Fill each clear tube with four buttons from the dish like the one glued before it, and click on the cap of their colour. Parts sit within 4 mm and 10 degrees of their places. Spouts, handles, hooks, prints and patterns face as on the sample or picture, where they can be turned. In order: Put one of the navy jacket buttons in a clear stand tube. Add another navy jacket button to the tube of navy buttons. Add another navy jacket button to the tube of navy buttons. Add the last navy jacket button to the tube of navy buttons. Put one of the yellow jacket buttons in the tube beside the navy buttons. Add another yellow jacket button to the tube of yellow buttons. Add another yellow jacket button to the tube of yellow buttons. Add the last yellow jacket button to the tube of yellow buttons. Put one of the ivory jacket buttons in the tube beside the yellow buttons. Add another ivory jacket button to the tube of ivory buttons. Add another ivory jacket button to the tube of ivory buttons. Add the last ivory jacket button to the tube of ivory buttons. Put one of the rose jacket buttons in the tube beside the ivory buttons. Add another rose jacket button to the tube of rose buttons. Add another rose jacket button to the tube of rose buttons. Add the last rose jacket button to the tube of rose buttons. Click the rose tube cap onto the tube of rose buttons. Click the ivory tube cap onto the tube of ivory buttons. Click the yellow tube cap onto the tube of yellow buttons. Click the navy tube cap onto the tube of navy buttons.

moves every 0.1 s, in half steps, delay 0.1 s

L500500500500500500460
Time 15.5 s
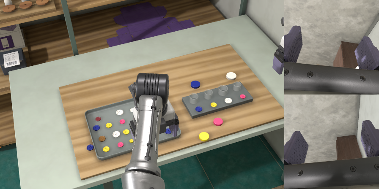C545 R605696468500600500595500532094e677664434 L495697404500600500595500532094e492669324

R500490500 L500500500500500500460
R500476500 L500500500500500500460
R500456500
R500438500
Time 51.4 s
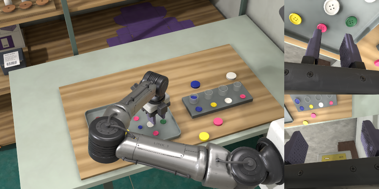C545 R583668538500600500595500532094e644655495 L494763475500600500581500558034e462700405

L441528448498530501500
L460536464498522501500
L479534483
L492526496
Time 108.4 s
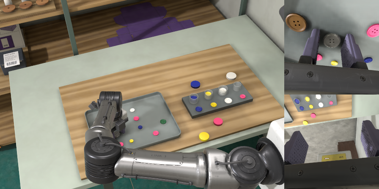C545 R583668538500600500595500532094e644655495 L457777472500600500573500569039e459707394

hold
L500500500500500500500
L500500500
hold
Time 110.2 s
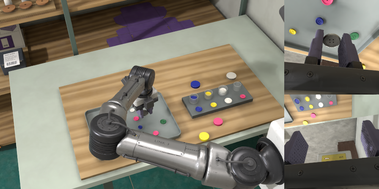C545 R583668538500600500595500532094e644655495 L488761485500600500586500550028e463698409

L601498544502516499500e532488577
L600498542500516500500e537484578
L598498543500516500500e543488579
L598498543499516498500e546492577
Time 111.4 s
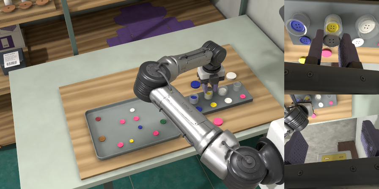C545 R583668538500600500595500532094e644655495 L553761513500600500599500516028e496695458

L553516522500508500500e548510533
L530518513e529506519
L514518507502502499500
L504514502
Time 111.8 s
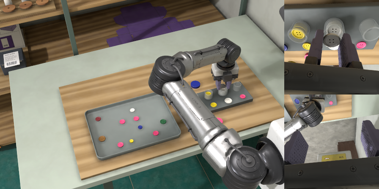C545 R583668538500600500595500532094e644655495 L565763518500600500600500509028e506698466

L500510500
hold
hold
hold
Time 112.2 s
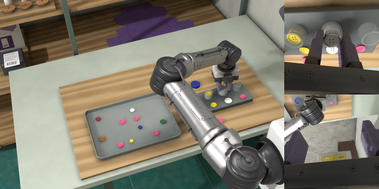C545 R583668538500600500595500532094e644655495 L566766519500600500600500509028e507699466

L500500500500500500511
hold
hold
hold
hold
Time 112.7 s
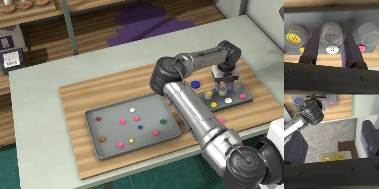C545 R583668538500600500595500532094e644655495 L566766519500600500600500509039e507699466

hold
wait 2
L491488494500498500493
L478478485500494500500
L454478470500492500500
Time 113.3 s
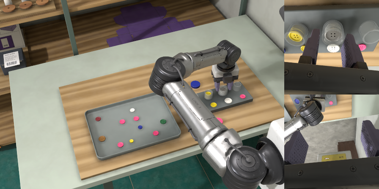C545 R583668538500600500595500532094e644655495 L565764518500600500599499510039e506699466

L433486456498490501500
L419494446498488501500e429484444
L414500442500488500500e425486434
L411500441500488500500e428494430
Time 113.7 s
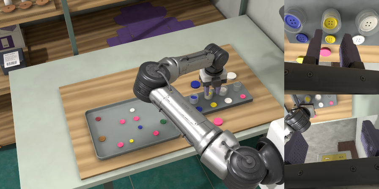C545 R583668538500600500595500532094e644655495 L550762508500600500598500518032e494695456

L411502441500488500500e428500423
L414502442500488500500e433504420
L414502442498488501500e439504418
L412504443498488501500e445506417
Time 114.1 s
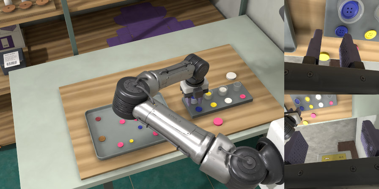C545 R583668538500600500595500532094e644655495 L531762495500600501596500527032e478695440

L412504443500488500500e450504410
L413504440500488500500
L414504442498488501500
L418510444498488501500
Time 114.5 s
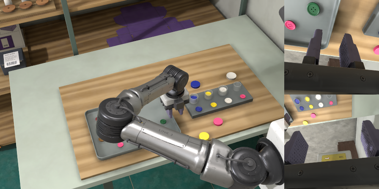C545 R583668538500600500595500532094e644656495 L512763482500600501593500536032e467696420

L425518451500488500500
L441528462500490500500
L461534473498494501500
L480532487e496508486
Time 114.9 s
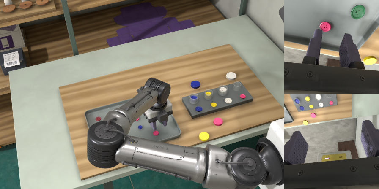C545 R583668537500600500595500532094e644656495 L497768472500600500590500543032e461701403

L493526497500498500500e499502498
L500514500
hold
hold
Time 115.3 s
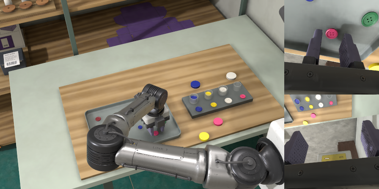C545 R583668538500600500595500532094e644656495 L495772471500600500590500544032e460703401

hold
L499512503
L501522502500502500500
L500524500
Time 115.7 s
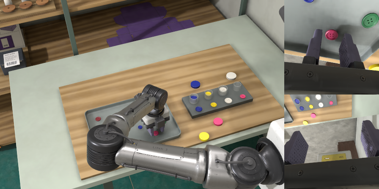C545 R583668538500600500595500532094e644655495 L495773471500600500590500544032e460703401

L500518500
L500510500
hold
hold
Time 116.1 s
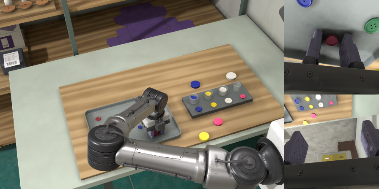C545 R583668538500600500595500532094e644655495 L496777471500600500590500543032e460705402

L500500500500500500467
hold
hold
hold
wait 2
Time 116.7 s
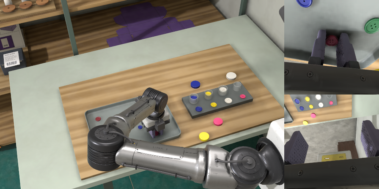C545 R583668538500600500595500532094e644655495 L496777471500600500590500543022e460705402

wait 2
L500482500500502500500
L504464502500504500500
L518444512500506500500
L537436523500506500500
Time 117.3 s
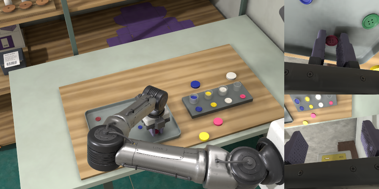C545 R583668538500600500595500532094e644655495 L496775471500600500591500542021e460704402

L561448539500508500500e516464554
L580468548500508500500
L587482552500508500500
L590492553500508500500
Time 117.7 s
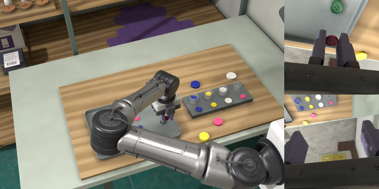C545 R583668538500600500595500532094e644656495 L508762479500600500593500537021e464697413

L590498553500508500500e545486593
L589498554502508499500e548488588
L589498554501508497500e557490587
L589500554500506500500
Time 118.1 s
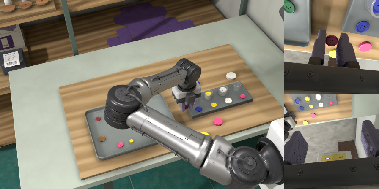C545 R583668538500600500595500532094e644655495 L527761491500600500595500531021e474694433

L589498554500506500500
L590498553500508500500
L589498554502508499500
L589498554502508499500e577500566
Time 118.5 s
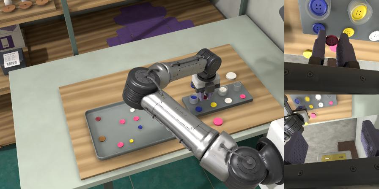C545 R583668538500600500595500532094e644655495 L547761503500600499597500526021e488694451

L587500552500508500500e581500561
L587500552500508500500e582504556
L584502550502508499500
L579506546502508499500
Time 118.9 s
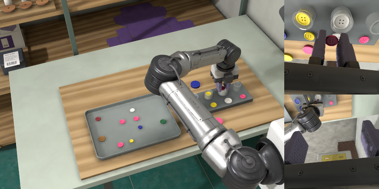C545 R583668538500600500595500532094e644655495 L566761514500600499598500520021e505695464

L560512537
L544516526500504500500
L524516515
L512518507
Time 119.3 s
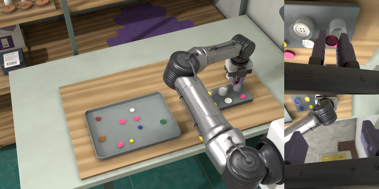C545 R583668538500600500595500532094e644655495 L579762522500600500599500516021e519699472

L502514503
L498508501
L500504500
L500502500
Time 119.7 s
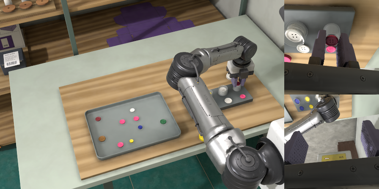C545 R583668538500600500595500532094e644655495 L582766524500600500599500515021e521701473

hold
hold
L500500500500500500511
hold
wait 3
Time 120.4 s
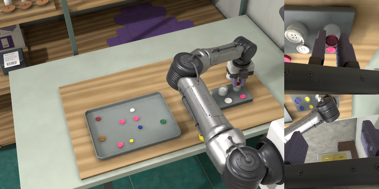C545 R583668538500600500595500532094e644655495 L582766524500600500599500515024e521701473

hold
hold
hold
hold
L489488498
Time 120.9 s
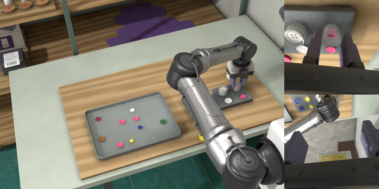C545 R583668538500600500595500532094e644655495 L582766524500600500599500515032e521701473

L476476492
L446476483500502500500e451478477
L419486475500504500500e432478466
L404494470500504500500
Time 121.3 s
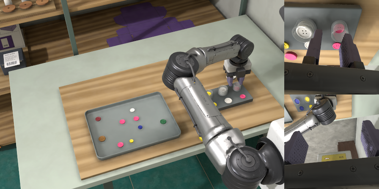C545 R583668538500600500595500532094e644655495 L578763523500600500599500515032e515698470

L400498468500504500500
L398500469
L398502469500504500500e424496443
L398502469e430496441
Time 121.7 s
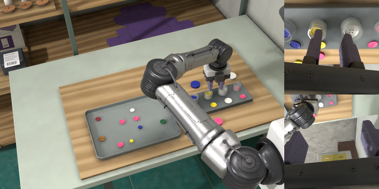C545 R583668538500600500595500532094e644655495 L554762515500600500599500512032e497697459

L397502467498504501500e436498439
L399502466e439502437
L400502468500502500500e443504435
L398502469500504500500e446506433
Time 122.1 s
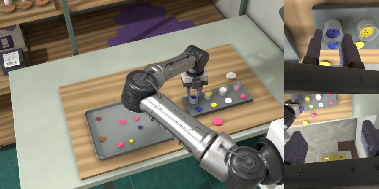C545 R583668538500600500595500532094e644656495 L532762508500600500600500509032e483696446

L396502470e451508434
L398502469500502500500e457508435
L398504469500504500500e461508434
L398504469e466510438
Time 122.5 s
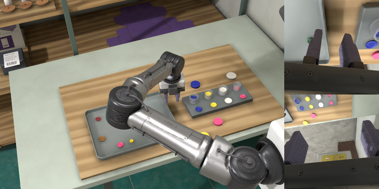C545 R583668538500600500595500532094e644655495 L510762501501600500600499507032e472698431

L400504468500502500500e471512442
L404510470501504502500e475510444
L409518471
L431526479498502501500
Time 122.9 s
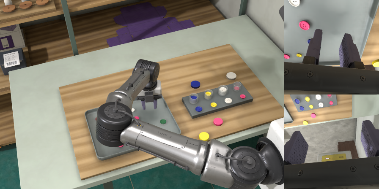C545 R583668538500600500595500532094e644655495 L488764494500600500600500504032e465700418

L452534486
L477532494
L493526497
L500514500
